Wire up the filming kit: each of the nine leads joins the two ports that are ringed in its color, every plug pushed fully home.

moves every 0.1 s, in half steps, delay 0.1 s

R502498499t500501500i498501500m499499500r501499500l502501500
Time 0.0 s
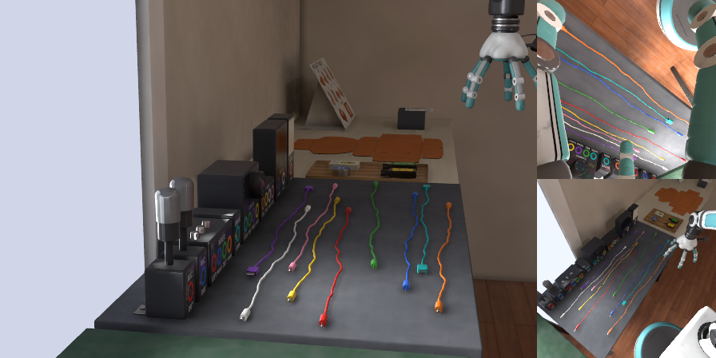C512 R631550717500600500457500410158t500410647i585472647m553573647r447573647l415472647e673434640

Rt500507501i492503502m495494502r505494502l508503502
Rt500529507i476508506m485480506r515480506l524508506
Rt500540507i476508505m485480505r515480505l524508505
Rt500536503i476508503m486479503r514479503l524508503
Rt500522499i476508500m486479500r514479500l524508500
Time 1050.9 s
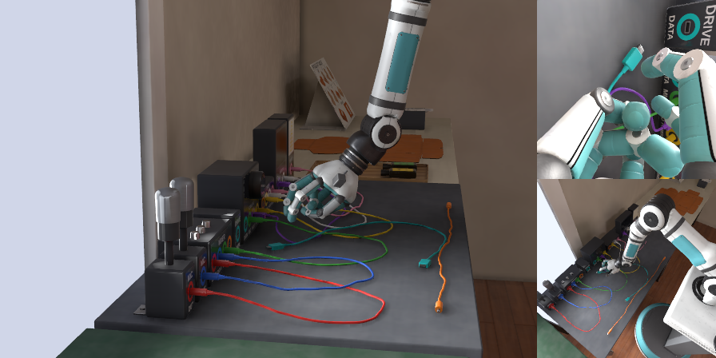C512 R520609676436576489460479589034t500518620i535488646m521530647r517487597l523508576e590464675

R502494502498492498500
R502496502
hold
hold
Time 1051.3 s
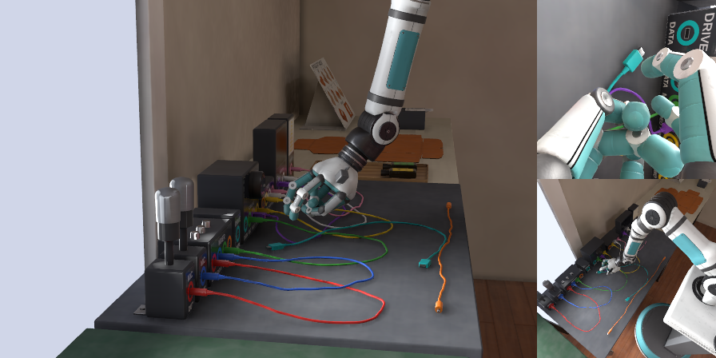C512 R520608676437576485455480587035t500518620i535488646m521530647r517487597l523508575e591463678

Rt500497507r494498511
Rt500474524r492501515
Rt500476517r491502515
Rt500480510r493503513
Rt500481505r497502509
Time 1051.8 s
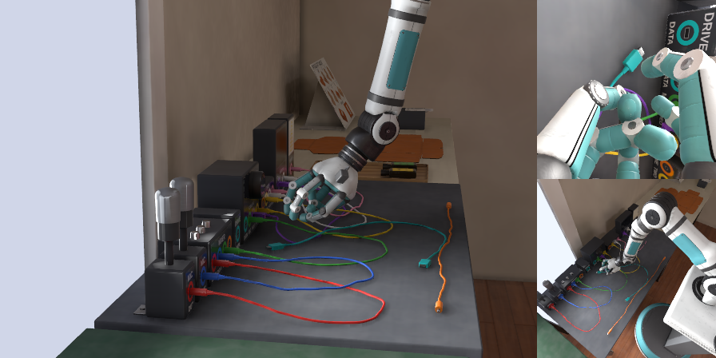C512 R520608676437576485455480587020t500498639i535488646m521530647r510488613l521507587e591463678

Rr499502507
Rr499502507
Rt500496501r499502507
Rt500498501r498502507
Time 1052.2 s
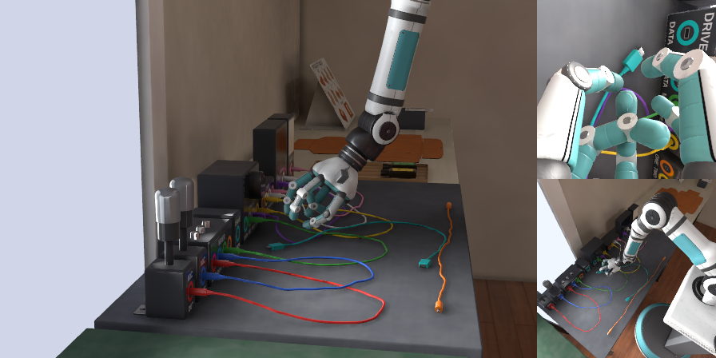C512 R520608676437576485455480587029t500480644i535488646m521530647r507491625l520507593e591463678

Rt500497502r498502506
Rt500497502
Rr500501501
Rt500509501r504495491
Rt500524492r507491486
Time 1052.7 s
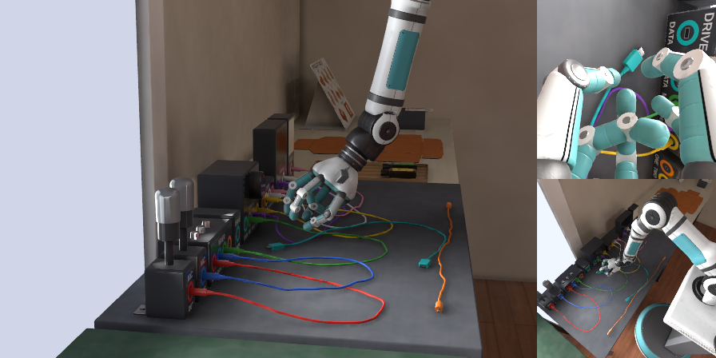C512 R520608676437576485455480587030t500476647i535488646m521530647r505493631l520507593e591463678

Rt500532480r507491485
Rt500533470r505493487
Rt500528469r502494488
Rt500524472r500494489
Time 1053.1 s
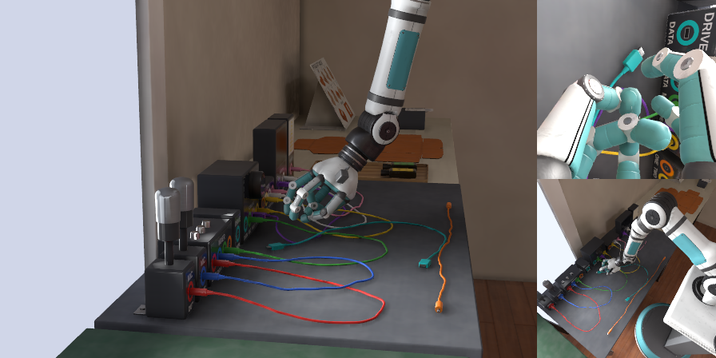C512 R520608676437576485455480587021t500502635i535488646m521530647r513488618l521507591e591463678

Rt500523473r498493489
Rt500522473r498492488
Rt500520470r498492487
Rr498492486
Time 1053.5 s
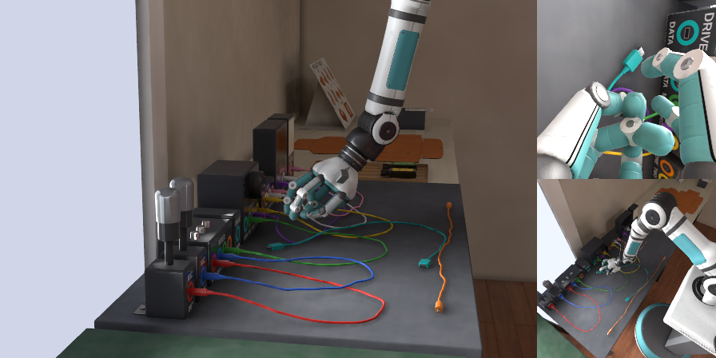C512 R520608676437576485455480587027t500510630i535488646m521530647r515490612l521508587e591463678

Rt500518473r498492486
Rt500517473r498492486
Rt500517472r498492485
R500500500t500517471
R496504501500494500500r498492485
R490512502500488502500r498492485
R482520503499480504500r498492485
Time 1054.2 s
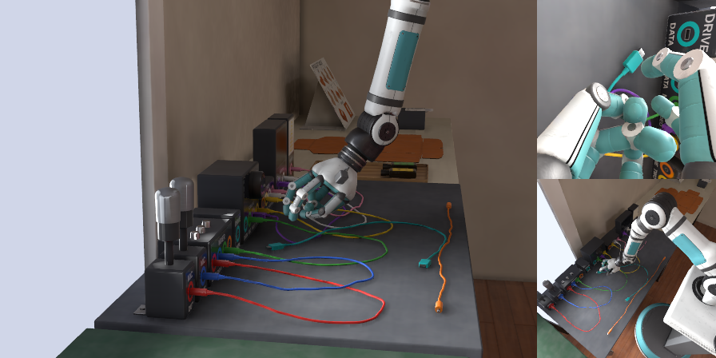C512 R520609675438577484454480586027t500511628i535488646m521530647r514491609l521508584e591464678

R476526502499474504500
R474530501499474504500
R478532502498476502500
R484532501498482502500
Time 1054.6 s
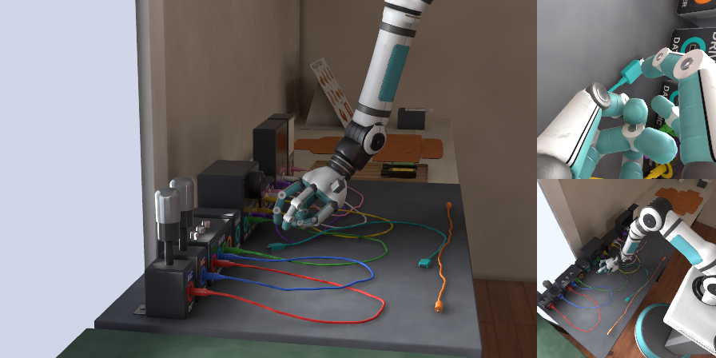C512 R514614675439575473440479577027t500511628i535488646m521530647r514492607l521508583e588472682

R490528502498488502500
R498526500
R500522502
R502514500
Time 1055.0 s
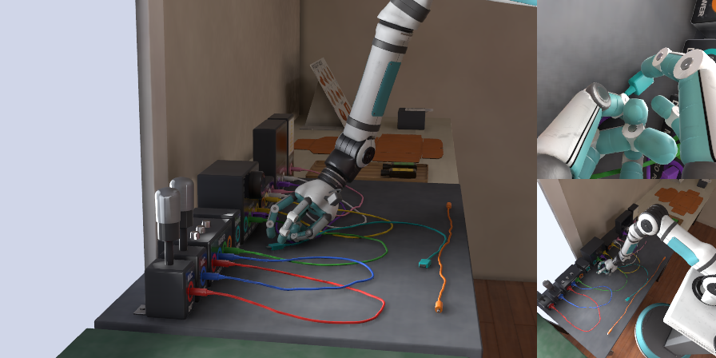C512 R512622675441574467433479571027t500511627i535488646m521530647r514492607l521508583e586482685

hold
hold
Ri490504501m493490500
hold
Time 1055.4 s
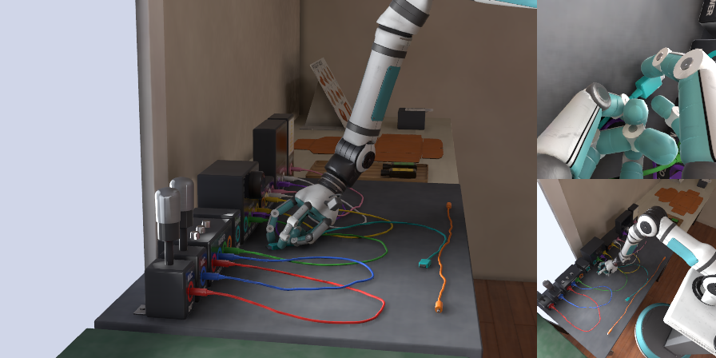C512 R512623675441574467433479571027t500511627i535488646m521530647r514491607l521508583e586483685

Ri489504500m493490499
Ri492502499
Ri489504498m496493498
Ri486505497m494490498
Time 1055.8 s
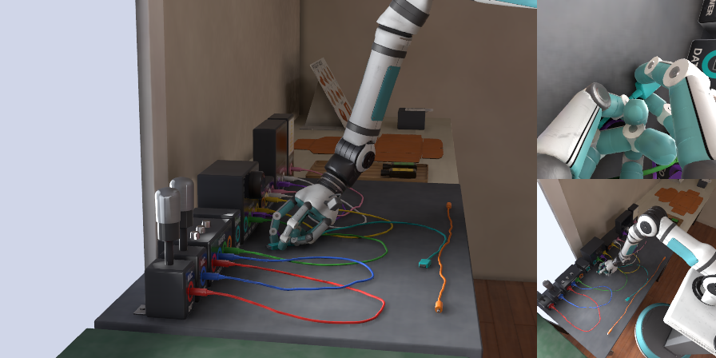C512 R512623675441574467433479571021t500512627i525491648m515522647r514491607l521508583e586482685

Rt500516474i485506496m493487496r498492487
Rt500516475i483508493m493485495
Ri483510491m494484493
Ri487511492m496483491
